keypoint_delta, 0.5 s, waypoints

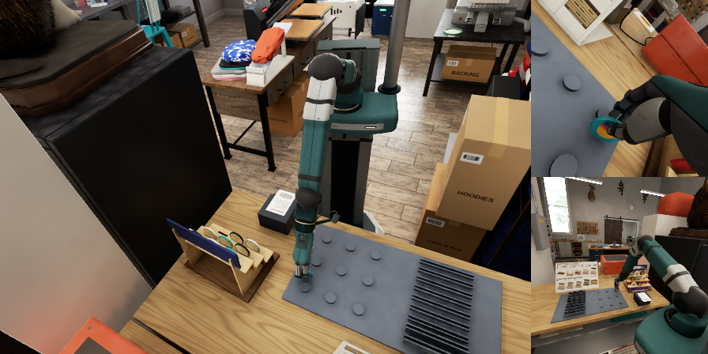R 11 901 528, 0 100 0, -36 -1 -93, 6, tips 15 44 124, 24 64 125, 6 66 125. Base. Camera 1845, -9 68 73, 99 13 0

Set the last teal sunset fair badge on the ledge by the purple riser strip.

R500500500498500496502500504t500500500i500496500m500494500 B500500500
